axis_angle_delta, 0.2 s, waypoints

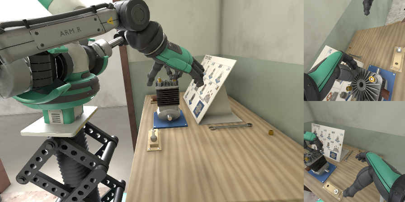R 419 -205 251, -8 57 -82, 99 15 0, 96, tips 15 -17 120, 21 111 121, 4 111 122, -13 112 119, -28 109 99. L 449 64 211, 0 1 -100, -76 65 1, 0, tips 24 -42 122, 23 -53 123, 5 -56 123, -10 -41 58, -21 -41 52. Base. Camera 373 -680 347, -4 95 -30, 100 1 -9

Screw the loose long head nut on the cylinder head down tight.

right position: 0.1 0.0 0.0; thumb: 0.0 0.0 0.0; index: 0.0 0.1 -0.1; middle: 0.0 -0.1 0.1; little: 0.0 0.0 0.1
left position: 0.2 -0.1 -0.1; rotation: -0.02 0.01 -1.00 25.0; thumb: -1.4 -0.9 -0.4; index: -0.1 0.3 -0.1; middle: 0.0 0.4 -0.2; ring: -0.1 -0.1 -0.1; little: 0.0 -0.1 -0.1
base: 0.0 0.0 0.0
